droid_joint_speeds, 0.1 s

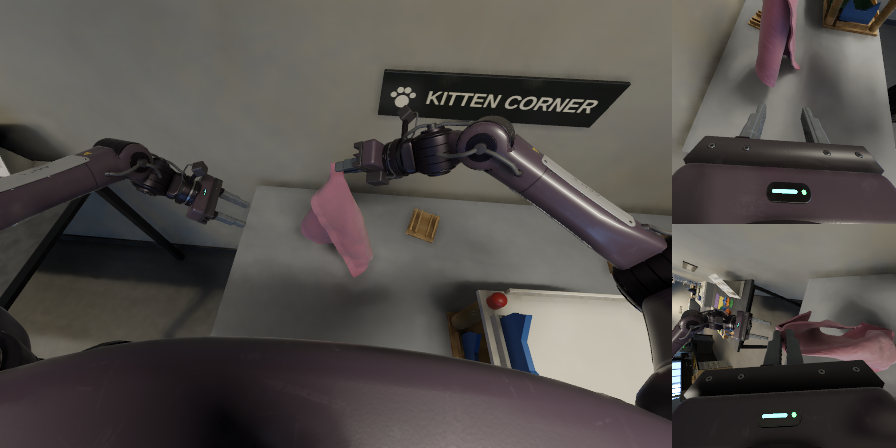R joints 56 40 -62 101 -46 -4 120, 544 34 431, 29 77 -57, 35 -64 -68, 6. L joints 66 65 -93 77 -49 40 22, 497 292 281, 7 -72 -69, -99 -11 1, 50. Torso joints 944. Base. Camera 125 8 879, 52 5 -85, 10 -100 0

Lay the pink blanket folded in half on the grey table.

[0.06, 0.20, 0.19, 0.35, -0.16, -0.02, 0.28, 0.94, -0.07, -0.04, -0.07, -0.19, 0.03, 0.19, -0.22, 0.54, 0.000, 0.000, 0.000, 0.00]
